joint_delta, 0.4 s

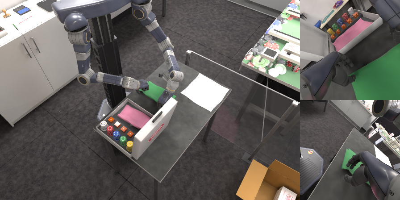R joints 46 9 -81 93 45 -80 -70, 294 35 26, -1 3 -100, -24 97 3, 25, tips 15 26 124, 24 67 125, 6 67 125, -10 40 66, -22 39 60. L joints 34 34 -63 71 59 -68 -59, 485 79 25, -1 3 -100, -24 97 3, 26, tips 15 -26 124, 24 -67 125, 6 -67 126, -10 -41 66, -21 -39 59. Torso joints 666. Base. Camera 1180 -493 1284, -50 34 -80, 58 81 -2

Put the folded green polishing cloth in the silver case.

R495513503520494479521514t500493500i500508500m500508500r500499500l500500500 L494502509507514500501513t500507500i500492500m500492500r500500499l500500500 B500500500
